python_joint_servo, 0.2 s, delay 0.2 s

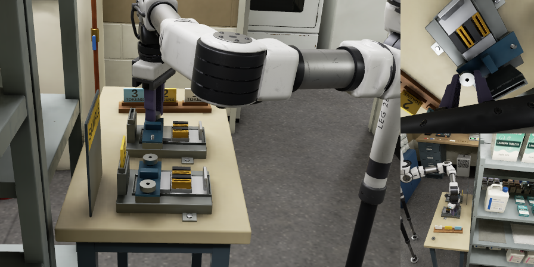R joints -10 95 89 107 85 89 125, 589 -335 55, 0 0 -100, 68 74 0, 25. Torso joints 623. Base. Camera 892 637 511, -35 -83 -44, -93 37 5
arm.servo_j([-0.175, 1.662, 1.548, 1.871, 1.477, 1.561, 2.187])
arm.gripper.move(0.025)
torso.move(0.623)
base.move(0.000, 0.000, 0.000)

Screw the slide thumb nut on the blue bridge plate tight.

arm.servo_j([-0.174, 1.637, 1.534, 1.871, 1.496, 1.583, 2.479])
arm.gripper.move(0.040)
torso.move(0.624)
